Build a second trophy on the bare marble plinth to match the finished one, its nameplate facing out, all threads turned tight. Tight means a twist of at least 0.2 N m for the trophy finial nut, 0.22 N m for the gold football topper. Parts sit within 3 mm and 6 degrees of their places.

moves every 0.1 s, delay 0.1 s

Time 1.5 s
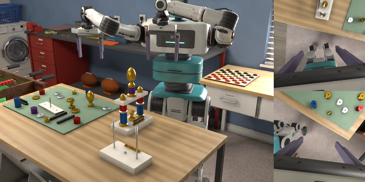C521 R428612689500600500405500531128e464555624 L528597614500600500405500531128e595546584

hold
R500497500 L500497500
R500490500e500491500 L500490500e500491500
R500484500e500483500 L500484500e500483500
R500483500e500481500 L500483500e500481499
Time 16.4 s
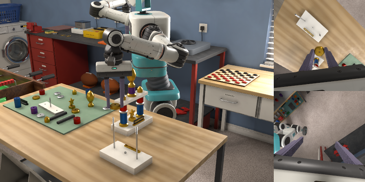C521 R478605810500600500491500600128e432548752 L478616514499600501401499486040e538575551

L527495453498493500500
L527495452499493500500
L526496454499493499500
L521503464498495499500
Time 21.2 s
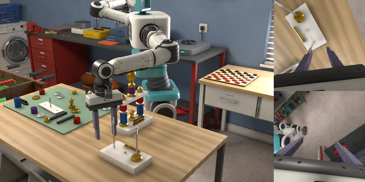C521 R478605810500600500491500600128e432548752 L465643509500600500412500453057e529571549

L458495535500493501500
L458495535501493501500
L459495534501494500500
Re500500500 L459495534500494500500e468495501
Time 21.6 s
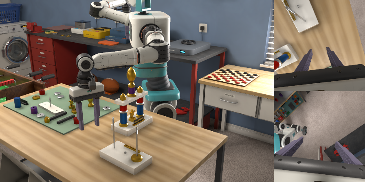C521 R478605810500600500491500600128e432548752 L447641524500600500417500444057e518571548

L459495534500493500500
L458494534500493501500
L459496534501494500500
L458495534501494500500
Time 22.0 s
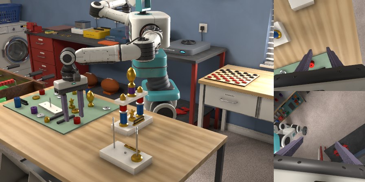C521 R478605810500600500491500600128e432548752 L429639539500600500423500436057e503568549

L458495534500493501500
L459495534500493501500
L461495532500494500500
L469496526500496500500
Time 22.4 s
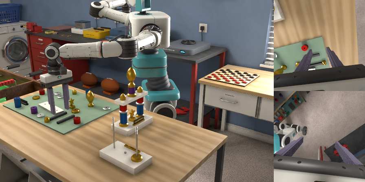C521 R478605810500600500491500600128e432548752 L411636554500600500430500428057e486567555

L478498518500497501500
L489499508
hold
L500500500
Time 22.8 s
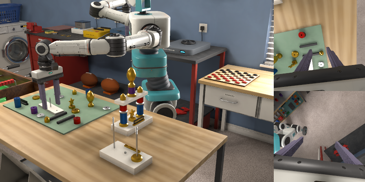C521 R478605810500600500491500600128e432548752 L401635563500600500434500425057e476566560

hold
B500500499
B500500492
B500500480
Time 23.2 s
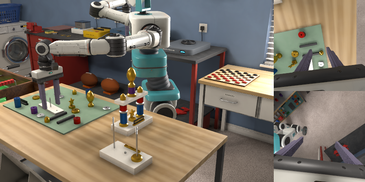C521 R478605810500600500491500600128e432548752 L401635563500600500434500425057e476566560

L499500501 B500500466
R501501501 B500500453
B500500442
L500499501 B500500434
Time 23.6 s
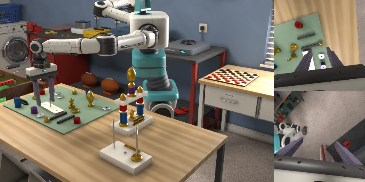C521 R490605814500600500501500600128e439548760 L389635575500600500427500432057e464566565

R501500500 B500500429
L499500501 B500500427
B500500429
B500500433
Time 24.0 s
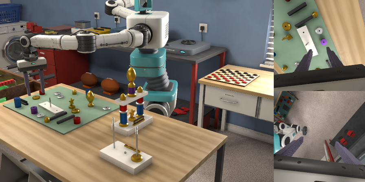C521 R518605818500600500522500598128e456548777 L368635607500600500414500449057e439566581

B500500440
B500500450
L501500499 B500500462
R499499500 B500500475
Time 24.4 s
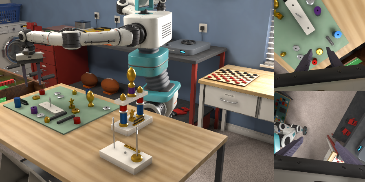C521 R543605817500600500540500592128e474548788 L356635637500600500406500465057e421566599

L500500498 B500500489
R498500500 L500500498
R499500500
hold
